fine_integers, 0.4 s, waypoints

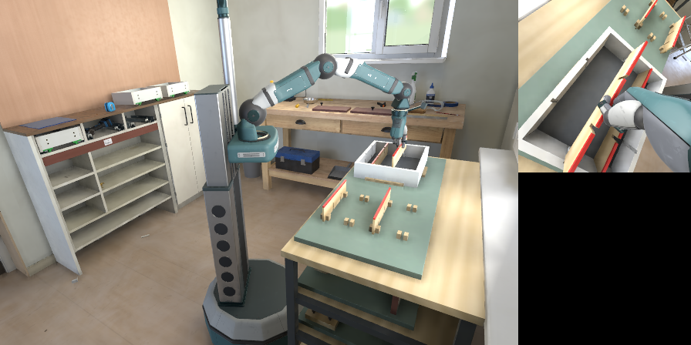R 705 136 118, 30 49 -82, -48 -66 -57, 0, tips 41 81 91, 21 66 125, 5 40 64. Base. Camera 240 -1249 588, -12 91 -40, 99 11 -6
70502,13598,11834,-24216,7658,-1991,0,4053,8068,9061,2143,6585,12529,506,4003,6396,0,0,0

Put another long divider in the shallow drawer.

70502,13598,11434,-24224,7587,-2083,0,3268,8908,7759,2402,5926,12410,506,3944,6457,14,0,0
